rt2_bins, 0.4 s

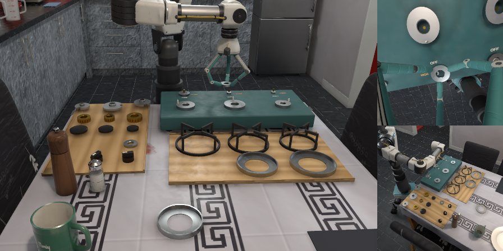R 491 -37 81, 0 -1 -100, -96 -29 0, 37, tips 0 -25 166, 22 13 167, -22 12 167. Base. Camera 1468 -866 549, -75 50 -44, 56 83 1

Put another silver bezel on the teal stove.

0 125 138 122 129 128 129 222 128 128 128 128 128 128 128 128 128 128 128 128
